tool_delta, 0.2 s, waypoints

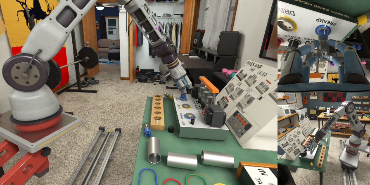R 254 275 828, 53 84 11, -18 -1 98, 21, tips 18 -19 145, 18 18 146, -18 5 141, -18 -5 141. Camera 391, 0 34 94, 100 -1 0

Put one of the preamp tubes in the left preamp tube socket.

R505499514500500500486t501530484i501458475m500474484r500526484
